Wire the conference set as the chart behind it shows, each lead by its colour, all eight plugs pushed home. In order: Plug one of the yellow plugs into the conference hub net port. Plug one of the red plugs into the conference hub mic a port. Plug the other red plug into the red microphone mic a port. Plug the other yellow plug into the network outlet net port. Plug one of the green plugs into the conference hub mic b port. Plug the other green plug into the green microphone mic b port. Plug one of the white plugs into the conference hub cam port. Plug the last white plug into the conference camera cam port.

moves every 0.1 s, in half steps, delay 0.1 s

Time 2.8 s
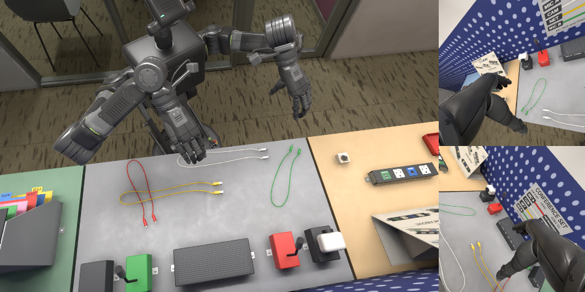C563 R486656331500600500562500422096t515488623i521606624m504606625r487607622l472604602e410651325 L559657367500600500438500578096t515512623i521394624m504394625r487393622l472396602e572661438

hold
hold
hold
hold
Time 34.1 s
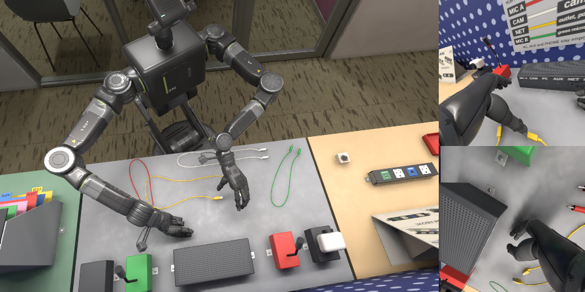C563 R481745279596528494471595490022t516547622i521585625m504583625r491533567l481534561e379688326 L518730309488587453432527568096t515512623i521394624m504394625r487393622l472396602e557689411

Rm500506499
Rm500508499
R501498506497496503500m500509499
R504498511491492508500m500510500
R508496517484486512500m500509501e509486494
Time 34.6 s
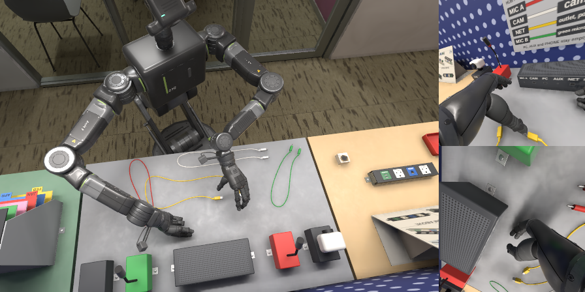C563 R482744279596528494471595489024t516547622i521585625m504586625r491533567l481534561e379688326 L518730309488587453432527568096t515512623i521394624m504394625r487393622l472396602e557689411

R513494524479480517500m500507501
R514492528476478520500m499503502
R516490529476476521500m498498501
R518488529476476520500m497492500 L501496504
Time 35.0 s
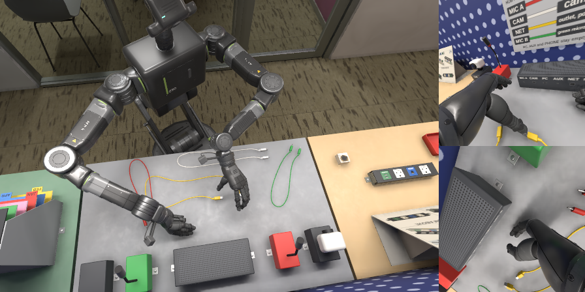C563 R483744283593538501464589473026t516547622i521585625m505592626r491533567l481534561e381685325 L518730309488587453432527568096t515512623i521394624m504394625r487393622l472396602e557690411

R520488528474476520500m500494499
R518488529474476520500
R518488529474476522500
R518488529476476520500
